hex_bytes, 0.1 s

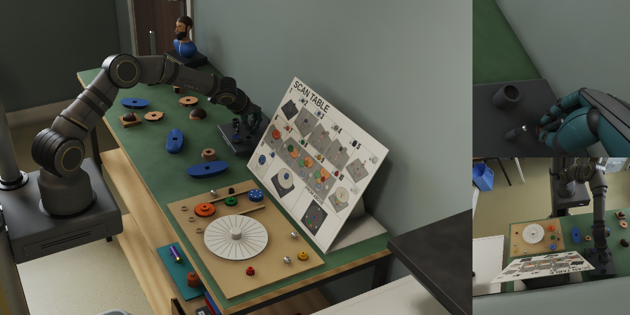R 49 1001 1643, 6 100 2, 72 -6 69, 2, tips 11 33 103, 20 51 105, 5 43 102. Base. Camera 1037, 0 56 83, 100 0 0

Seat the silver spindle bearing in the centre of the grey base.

8018047C4800800800FFF800800800800800800800800800800800800
